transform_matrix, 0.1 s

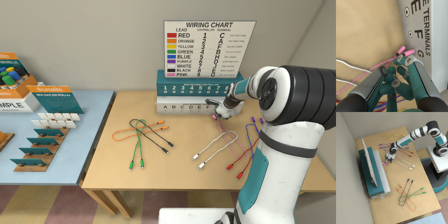R 629 -109 912, 31 0 -95, 29 -95 10, 17, tips 0 23 110, 19 -6 147, 12 16 147, 4 -6 127, 22 9 82. Base. Head 0 45. Camera 24 186 1557, 71 0 -71, 0 -100 0
matrix: 0.906 0.290 0.308 0.629 0.306 -0.952 -0.004 -0.109 0.292 0.098 -0.951 0.912; gripper: 0.017; thumb: 0.000 0.023 0.110; index: 0.019 -0.006 0.147; middle: 0.012 0.016 0.147; ring: 0.004 -0.006 0.127; little: 0.022 0.009 0.082
base: 0.000 0.000 0.000
head: 0.001 0.785

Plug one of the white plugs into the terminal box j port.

matrix: 0.914 0.292 0.282 0.608 0.306 -0.952 -0.005 -0.109 0.268 0.091 -0.959 0.923; gripper: 0.026; thumb: 0.000 0.027 0.099; index: 0.019 -0.006 0.146; ring: 0.009 -0.013 0.116; little: 0.020 0.007 0.093
